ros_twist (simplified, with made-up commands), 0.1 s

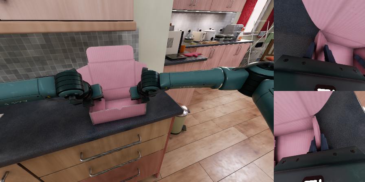R 541 -113 29, 63 4 -77, 7 -100 2, 9. L 528 98 57, 65 -6 -76, 7 -99 14, 32. Base. Camera 115 -17 356, 82 -16 -55, -19 -98 0

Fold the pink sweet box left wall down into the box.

right_twist: {linear: {x: 0.000, y: 0.000, z: 0.000}, angular: {x: 0.00, y: 0.00, z: 0.00}}
right_gripper: {position: 0.006}
left_twist: {linear: {x: -0.008, y: 0.012, z: -0.037}, angular: {x: 0.70, y: 0.08, z: -0.03}}
left_gripper: {position: 0.032}
cmd_vel: {linear: {x: 0.000, y: 0.000}, angular: {z: 0.00}}
